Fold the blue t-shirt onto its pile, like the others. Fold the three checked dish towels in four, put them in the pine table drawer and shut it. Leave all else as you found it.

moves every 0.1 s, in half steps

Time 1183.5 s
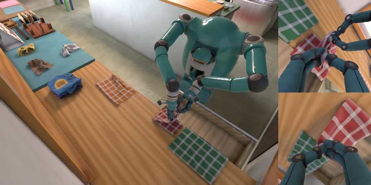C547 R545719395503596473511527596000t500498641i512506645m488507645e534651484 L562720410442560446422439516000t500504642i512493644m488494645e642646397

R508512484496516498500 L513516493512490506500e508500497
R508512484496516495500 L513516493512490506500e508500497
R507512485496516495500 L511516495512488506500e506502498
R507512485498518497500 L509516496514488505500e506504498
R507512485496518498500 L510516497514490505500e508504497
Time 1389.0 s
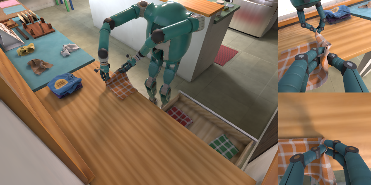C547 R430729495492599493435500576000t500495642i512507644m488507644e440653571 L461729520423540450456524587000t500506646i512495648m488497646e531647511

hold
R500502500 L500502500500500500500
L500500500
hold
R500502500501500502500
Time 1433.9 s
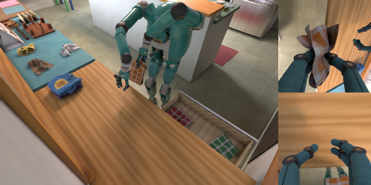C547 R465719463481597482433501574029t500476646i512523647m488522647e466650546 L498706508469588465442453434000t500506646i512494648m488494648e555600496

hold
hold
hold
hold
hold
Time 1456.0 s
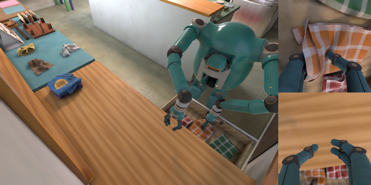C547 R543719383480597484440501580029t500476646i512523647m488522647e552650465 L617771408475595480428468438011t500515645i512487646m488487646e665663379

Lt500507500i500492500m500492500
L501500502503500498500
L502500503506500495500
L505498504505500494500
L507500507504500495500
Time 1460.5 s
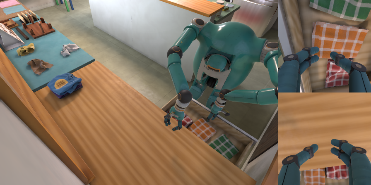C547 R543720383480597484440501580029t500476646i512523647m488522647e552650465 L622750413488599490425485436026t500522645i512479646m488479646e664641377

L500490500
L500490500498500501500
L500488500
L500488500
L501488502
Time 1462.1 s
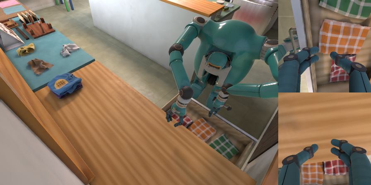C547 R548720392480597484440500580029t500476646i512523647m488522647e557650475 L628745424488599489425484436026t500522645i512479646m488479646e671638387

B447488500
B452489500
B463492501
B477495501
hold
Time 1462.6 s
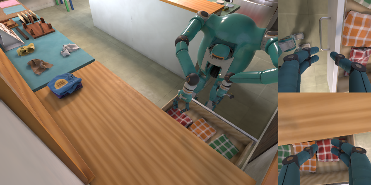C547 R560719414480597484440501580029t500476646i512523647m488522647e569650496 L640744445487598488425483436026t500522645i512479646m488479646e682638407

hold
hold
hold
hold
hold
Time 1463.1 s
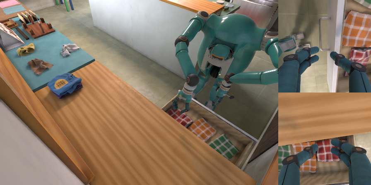C547 R560719413480597484440501580029t500476646i512523647m488522647e568650496 L639745444487599489425483436026t500522645i512479646m488479646e682638407

hold
hold
hold
hold
L510492490497514500500t500499500
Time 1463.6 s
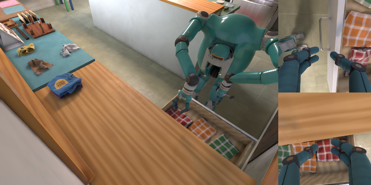C547 R560719413480597484440501580029t500476646i512523647m488522647e568650496 L639745444487599489425483436026t500522645i512479646m488479646e682638407

L520492480494526499500t500495499i500503500m500503500
L524496478493530497500t500499500i500502500m500502500
L525500480495530496500t500495498i500504499m500503499
L523500481495532496500t500501500i500501500m500501500
L523502481495532496500i500499501m500499501
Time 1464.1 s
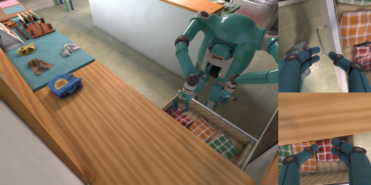C547 R560719413480597484440501580029t500476646i512523647m488522647e568650496 L645744439486598487410482460019t500518644i512482646m488481646e687634406

L523502481495532496500t500498500i500502500m500502500e528498495
L522502479495530496500t500500501i500501501m500502501e539506492
L522504479493530497500t500495499i500505499m500505499e540508494
L522502479493532497500t500500501i500501500m500501500e541506495
L522504479495532496500e541506495
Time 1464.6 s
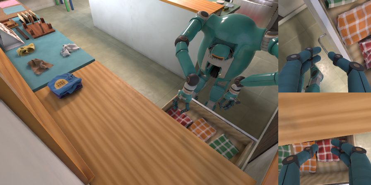C547 R560719413480597484440501580029t500476646i512523647m488522647e568650496 L651744434485598486402484489015t500516645i512484646m488484646e697634405

L520504480495530496500e539508496
L520504480495530496500m500500501e539506499
L519504479495532496500t500499500m500499500e539504499
L519506479495532496500t500495498i500503499m500502499e537506500
L520506480493530497500t500498500i500502500m500502500e537508500
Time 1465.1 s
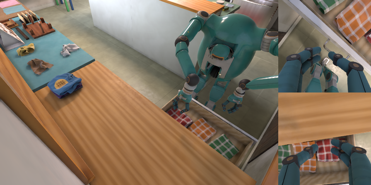C547 R560720413480597484440501580029t500476646i512523647m488522647e568650496 L657746428485598486402488519015t500516645i512484646m488484646e707636404

L519504479493530497500t500495498i500503499m500504499e537506503
L520508480495532496500t500500501i500502501m500502501e537508503
L518514477493530497500t500496499i500503499m500503499e537514503
L519524474490530500500t500489496i500508497m500508497e534522503
L519534472488530501500t500498499i500502499m500502499e528528502
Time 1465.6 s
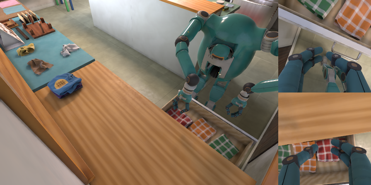C547 R560720413480597484440501580029t500476646i512523647m488522647e569650496 L662749422483597484412492546004t500510644i512489645m488489645e717639405

L517542473488530501500t500493497i500506498m500506498e525536504
L511544477488530501500t500504502i500497502m500497502e517536503
L503542480488528501500t500493498i500504499m500505499e510536503
L496538488491520501500t500505503i500498502m500499502e507538503
L492528489492514503500t500497499i500504499m500504499e504532502
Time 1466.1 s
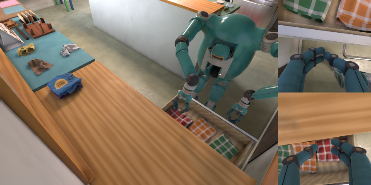C547 R560720413480597484440501580029t500476646i512523647m488522647e568650496 L664759416478595479426497567000t500505642i512492645m488492645e721649406

R500500500 L489524488492512503500t500506503i500498502m500498502
L487522489492510503500m500498501
L490512493
hold
hold
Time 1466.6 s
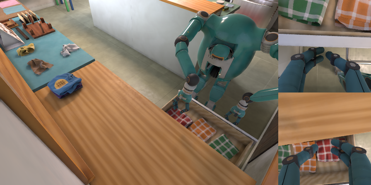C547 R560719413480597484440501580029t500476646i512523647m488522647e568650496 L662764414474594476431500573003t500511645i512491646m488490646e720653406

Li500498500
hold
L498502497i500498501
L497504495
L493504493498500501500
L491506491
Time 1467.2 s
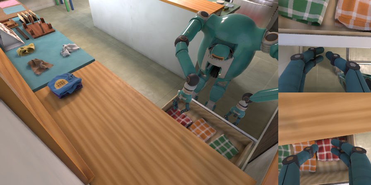C547 R560719413480597484440501580029t500476646i512523647m488522647e568650496 L661765413474593476431500572003t500511646i512491646m488490646e720654406

L489504488i500497501
L487504489498502501500
L486502488
L487504485
L484502484497500502500i500498501
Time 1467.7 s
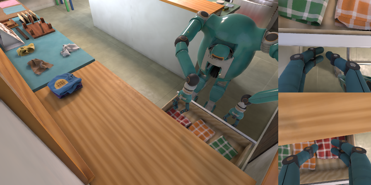C547 R560719413480597484440501580029t500476646i512523647m488522647e568650496 L659766410473593475432500573004t500511646i512490646m488490646e718654406

L483502483495500503500
L480502480495500503500
L475502476496500505500
L471500474496500505500
L470500472495500503500e480502500
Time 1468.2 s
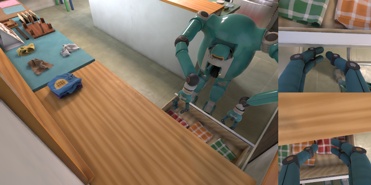C547 R560719413480597484440501580029t500476646i512523647m488522647e568650496 L652766404470591471431500573004t500511646i512490646m488490646e716656406

L469500471495500503500e477502499
L469500471496500505500e482502498
L470500472496500505500i500498501e484506499
L470500472495500506500e486506501
L470500472495500506500e486508501
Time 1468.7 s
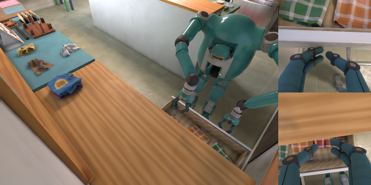C547 R560719413480597484440501580029t500476646i512523647m488522647e568650496 L645766397466588467431500573004t500511646i512489647m488490646e711657405

L470500472495500506500i500499501
L471502474494500505500
L470500472494500505500
L470500472495500506500
L467500472495500506500
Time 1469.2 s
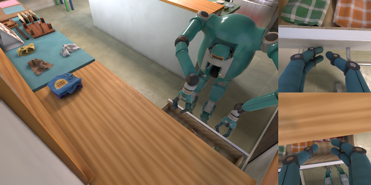C547 R560719413480597484440501580029t500476646i512523647m488522647e568650496 L638767391462585464431500573004t500511646i512489648m488490646e708660406

L470502472495500506500i500501500
L470500472495500506500
L470500472495500506500i500501499
L470500475495502506500
L470500475495502506500e495522506
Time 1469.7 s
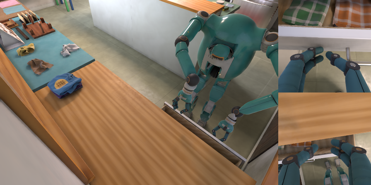C547 R560719413480597484440501580029t500476646i512523647m488522647e568650496 L629767383457581459432500573004t500511646i512489647m488490646e704664407

L471502477495500506500e499528508
L474502477494500505500e501530509
L474502477494500505500i500501500e500530510
L475502476495500506500e500530510
L474500477496500505500e499532513
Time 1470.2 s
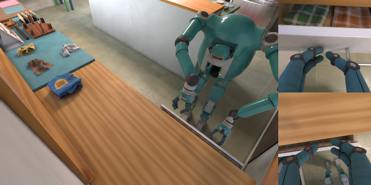C547 R560719413480597484440501580029t500476646i512523647m488522647e568650496 L622767376453576455431500573004t500511646i512490647m488490646e704672409

L472500478496500505500i500501500e499534513
L473500480495500506500e501536514
L477502482495502506500e503542518
L480502482495500506500e507544520
L483502483495500503500e502540520
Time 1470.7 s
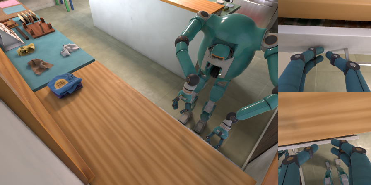C547 R560719413480597484440501580029t500476646i512523647m488522647e568650496 L616767371450572452431500573003t500511646i512491646m488490646e705682413

L485502486495500503500e501534519
L486500488496500505500e502532520
L489502491e502534520
L494502495498500501500i500499500
hold
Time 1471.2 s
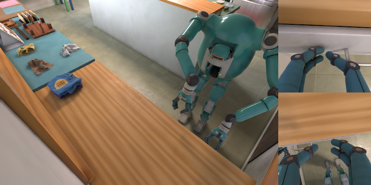C547 R560720413480597484440501580029t500476646i512523647m488522647e568650496 L614767368448570450431501573003t500511646i512491646m488490646e705690418

hold
Li500498501
hold
L495502496
L493502493i500498501
L491502491498500501500i500497501
L491504491i500497502
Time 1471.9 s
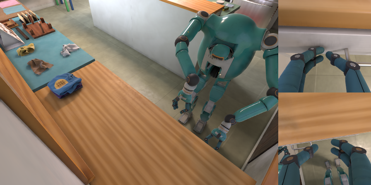C547 R560719413480597484440501580029t500476646i512523647m488522647e568650496 L613768367448569450431501573003t500511646i512491646m488490646e704690418

L491504491
L491502491i500497502
L491502491501500502500
L491504491
L491502491
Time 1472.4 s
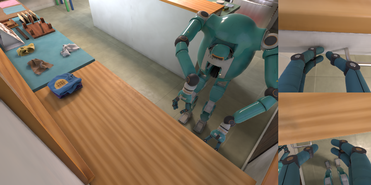C547 R560720413480597484440501580029t500476646i512523647m488522647e568650496 L611768365447569450431500573003t500511646i512491647m488490646e701690418

L493502493i500497501
L493502493498500501500
L493502493i500497501
L493502493i500497501
L493502493
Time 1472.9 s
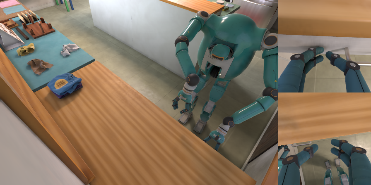C547 R560719413480597484440501580029t500476646i512523647m488522647e568650496 L609769364447568450431500573004t500511646i512490647m488490646e698691419

L493502493
L493502493
L493500493
L493500493
L493500493
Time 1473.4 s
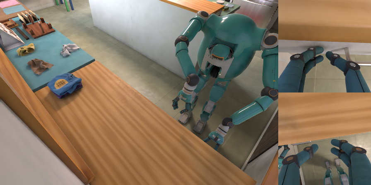C547 R560720413480597484440501580029t500476646i512523647m488522647e568650496 L608769362447568450431500573004t500511646i512490647m488490646e696690419

L494500495
L493500493
L490500493
L498500501
Li500495503
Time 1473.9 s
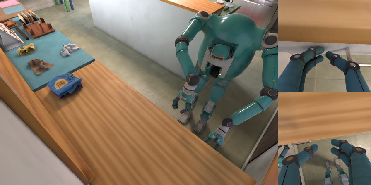C547 R560719413480597484440501580029t500476646i512523647m488522647e568650496 L607769362447568450431500573004t500511646i512490646m488490646e695690419

hold
hold
hold
Li500497502
R498496504t500499500i500501500m500502500 L503496500t500502500i500495502m500498500
R495484513498500501500 L515488511502500499500
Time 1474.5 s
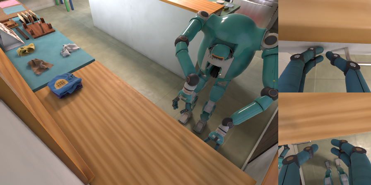C547 R560719414480597484440501580030t500476646i512523647m488522647e568650496 L607768362447568450431500573005t500512646i512489647m488490646e696690419

R493480525497500500500t500497500i500503500m500504500 L527488525504500495500t500503500i500494501m500497500
R495486531 L535492532504500495500i500499499
R493492532499500498500t500496500i500504500m500504500 L534494530504500495500t500503500m500497500
R492492533499498498500 L531494527504500495500t500502500
R490492534t500496500i500504500m500504500 L525492524505500497500t500505500i500497499m500495500
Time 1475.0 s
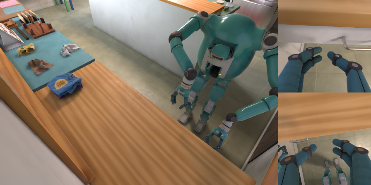C547 R558716421480596482439502579039t500472646i512527647m488527647e558647504 L616766369450572452431501573012t500516646i512485647m488486646e707688417

R491494536 L525492524506498495500t500504500
R491494539502500499500t500495500i500505500m500505500 L524490522508498497500t500505500i500494500m500494500
R491494539 L522490521506498498500t500504500i500495500m500495500
R491494539t500495500i500505500m500505500 L522490521505498497500t500505500i500494500m500494500
R489496540503500498500 L521490522505498497500t500505500i500494500m500494500
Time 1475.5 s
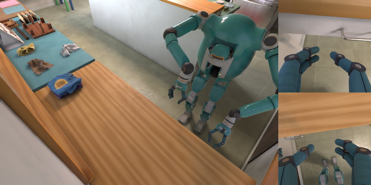C547 R556714432481597482439503579050t500466646i512533647m488533647e550644513 L622763376453576455430499571026t500522646i512479647m488479646e714685416

R489496543t500495500i500505500m500505500 L521490522506496498500t500505500i500495500m500495500
R489496543 L521488519506496498500t500506500i500494500m500494500
R489494543500500497500t500495500i500505500m500505500 L520486520506498498500t500506500i500495500m500495500
R487494544i500504500 L520486520505498497500t500506500i500494500m500494500
R487496544502500499500t500495500i500506500m500505500 L517486520505498497500t500505500i500495500m500495500
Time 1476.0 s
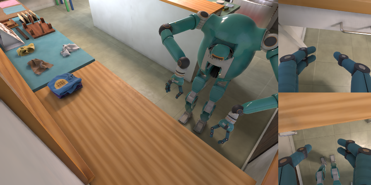C547 R553713443483597483439503579063t500459646i512539647m488539647e543643523 L628760382456579457428497569043t500531646i512471647m488471647e720682415

R488496545i500504500 L518484519505496497500t500506500i500494500m500493500e515482494
R488496548503500498500t500495500i500505500m500506500 L517484520506496498500t500505500i500495500e515480494
R486496549 L516482518506498498500t500507500i500493500m500493500
R485496548t500495500i500505500m500505500 L516482518506498498500
R485496550502500499500 L516482518505496497500t500507500i500493500m500493500
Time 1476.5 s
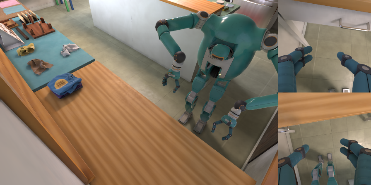C547 R549712456484597485439502579075t500453646i512545647m488546647e538640535 L632755387458582460426495567060t500540646i512462647m488462647e724678414

R486496552t500495500i500505500m500505500 L513482518505496497500i500494500
R484498553502500499500 L513480515506498498500t500507500i500493500m500493500
R484498553t500495500i500505500m500505500 L512480513506498498500i500494500m500494500
R485498555503500498500 L510478515505498497500t500507500i500493500m500493500
R484498556t500495500i500505500m500505500 L509478516505498497500t500506500i500494500m500494500
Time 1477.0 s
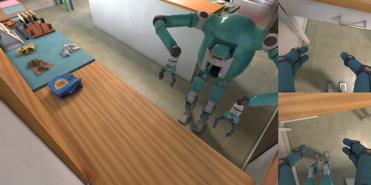C547 R545711471485598486439502579088t500447646i512552647m488552647e534638549 L636750392462585463424494565078t500548646i512453647m488453647e727674413

R482498557 L508478514506496498500t500506500i500493500m500494500
R482498557502500499500t500495500i500505500m500505500 L508476511t500505500m500495500
R482498560m500504499 L507476513505498497500t500506500i500494500m500494500
R481500563502500499500t500495499i500506499m500505499 L505476511505498497500
R481500563502500499500 L504474509506496498500t500507500i500493500m500493500
